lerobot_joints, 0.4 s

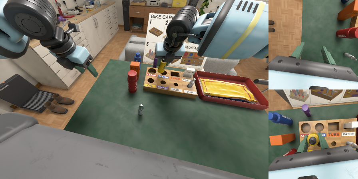R joints 133 18 -98 84 -95 76 -121, 618 -47 128, 37 5 -93, 16 -99 1, 34. L joints 140 64 -92 127 95 -89 55, 445 269 159, 26 -4 -97, -14 -99 0, 60. Torso joints 381. Base. Head 12 52. Camera 197 16 416, 60 13 -79, 21 -98 0
{"right_j1.pos": 132.8, "right_j2.pos": 17.7, "right_j3.pos": -97.9, "right_j4.pos": 84.2, "right_j5.pos": -95.3, "right_j6.pos": 76.3, "right_j7.pos": -121.3, "right_grip.pos": 31, "left_j1.pos": 139.5, "left_j2.pos": 63.7, "left_j3.pos": -92.4, "left_j4.pos": 126.7, "left_j5.pos": 94.8, "left_j6.pos": -88.8, "left_j7.pos": 55.1, "left_grip.pos": 54, "t1.pos": 380.8, "forward.pos": 0.0, "left.pos": 0.0, "turn_left.pos": 0.0, "pan.pos": 12.1, "tilt.pos": 52.1}

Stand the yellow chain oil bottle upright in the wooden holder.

{"right_j1.pos": 133.1, "right_j2.pos": 15.5, "right_j3.pos": -97.5, "right_j4.pos": 90.2, "right_j5.pos": -96.2, "right_j6.pos": 76.8, "right_j7.pos": -114.6, "right_grip.pos": 29, "left_j1.pos": 139.5, "left_j2.pos": 63.8, "left_j3.pos": -92.4, "left_j4.pos": 126.8, "left_j5.pos": 94.7, "left_j6.pos": -88.8, "left_j7.pos": 55.1, "left_grip.pos": 54, "t1.pos": 380.8, "forward.pos": -0.2, "left.pos": -0.2, "turn_left.pos": 0.0, "pan.pos": 12.0, "tilt.pos": 52.1}
